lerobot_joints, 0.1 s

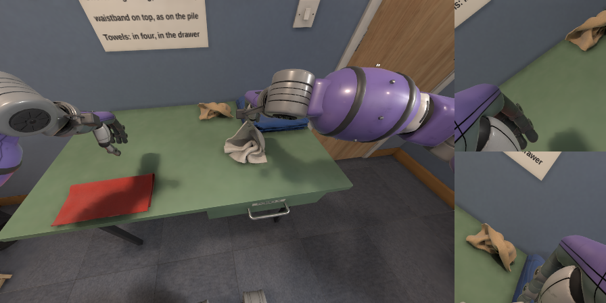R joints 109 51 -80 124 35 -79 75, 557 -139 950, 25 0 -97, 97 0 25, 0, tips 15 40 125, 21 52 126, 4 48 126, -13 47 121. L joints 78 59 -38 121 51 -86 45, 522 247 933, 0 0 -100, -100 0 0, 32, tips 15 -23 124, 21 -70 125, 4 -71 125, -12 -71 122. Torso joints 370. Base. Head -9 49. Camera 181 -12 1247, 65 -10 -75, -15 -99 0
{"right_j1.pos": 109.0, "right_j2.pos": 51.4, "right_j3.pos": -80.3, "right_j4.pos": 124.2, "right_j5.pos": 34.8, "right_j6.pos": -78.9, "right_j7.pos": 74.9, "right_grip.pos": 0, "right_thumb_x.pos": 14.9, "right_thumb_y.pos": 39.5, "right_thumb_z.pos": 125.3, "right_index_x.pos": 21.2, "right_index_y.pos": 52.1, "right_index_z.pos": 126.0, "right_middle_x.pos": 3.8, "right_middle_y.pos": 48.2, "right_middle_z.pos": 126.2, "right_ring_x.pos": -12.9, "right_ring_y.pos": 46.8, "right_ring_z.pos": 121.4, "left_j1.pos": 77.9, "left_j2.pos": 59.2, "left_j3.pos": -38.5, "left_j4.pos": 120.7, "left_j5.pos": 50.7, "left_j6.pos": -85.5, "left_j7.pos": 45.5, "left_grip.pos": 33, "left_thumb_x.pos": 15.1, "left_thumb_y.pos": -23.4, "left_thumb_z.pos": 124.1, "left_index_x.pos": 21.2, "left_index_y.pos": -70.2, "left_index_z.pos": 125.5, "left_middle_x.pos": 4.0, "left_middle_y.pos": -70.7, "left_middle_z.pos": 125.2, "left_ring_x.pos": -12.5, "left_ring_y.pos": -70.8, "left_ring_z.pos": 121.5, "t1.pos": 370.2, "forward.pos": 0.0, "left.pos": 0.0, "turn_left.pos": 0.0, "pan.pos": -8.7, "tilt.pos": 48.7}

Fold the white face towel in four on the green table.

{"right_j1.pos": 111.1, "right_j2.pos": 50.4, "right_j3.pos": -78.5, "right_j4.pos": 124.2, "right_j5.pos": 38.8, "right_j6.pos": -81.4, "right_j7.pos": 73.8, "right_grip.pos": 0, "right_thumb_x.pos": 17.2, "right_thumb_y.pos": 60.9, "right_thumb_z.pos": 116.8, "right_index_x.pos": 19.9, "right_index_y.pos": 40.2, "right_index_z.pos": 121.2, "right_middle_x.pos": 4.6, "right_middle_y.pos": 41.1, "right_middle_z.pos": 122.5, "right_ring_x.pos": -12.9, "right_ring_y.pos": 46.7, "right_ring_z.pos": 121.4, "left_j1.pos": 77.9, "left_j2.pos": 59.2, "left_j3.pos": -38.5, "left_j4.pos": 120.7, "left_j5.pos": 50.7, "left_j6.pos": -85.5, "left_j7.pos": 45.5, "left_grip.pos": 33, "left_thumb_x.pos": 15.1, "left_thumb_y.pos": -23.5, "left_thumb_z.pos": 124.1, "left_index_x.pos": 21.3, "left_index_y.pos": -70.5, "left_index_z.pos": 124.9, "left_middle_x.pos": 4.5, "left_middle_y.pos": -70.9, "left_middle_z.pos": 124.8, "left_ring_x.pos": -12.3, "left_ring_y.pos": -71.3, "left_ring_z.pos": 121.9, "t1.pos": 370.2, "forward.pos": -0.1, "left.pos": 0.2, "turn_left.pos": 0.0, "pan.pos": -8.7, "tilt.pos": 48.7}
